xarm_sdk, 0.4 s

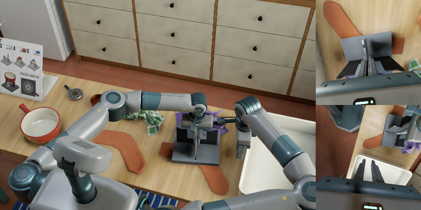R 488 -399 257, 0 0 -100, 98 19 0, 22. L 628 -198 64, 0 0 -100, -19 98 0, 4. Base. Camera -402 -440 1522, 61 25 -75, 32 -95 -5
right.set_servo_cartesian([487.8, -398.9, 257.3, 179.7, 0.0, 101.2])
right.set_gripper_position(145)
left.set_servo_cartesian([627.8, -197.7, 64.3, -179.8, 0.1, -168.9])
left.set_gripper_position(25)
base.move(0.0, 0.0, 0.0)

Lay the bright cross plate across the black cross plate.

right.set_servo_cartesian([487.7, -398.8, 257.4, 179.7, 0.0, 101.2])
left.set_servo_cartesian([628.5, -197.8, 47.9, -179.8, 0.3, -168.9])
left.set_gripper_position(0)
base.move(-0.1, 0.0, 0.0)
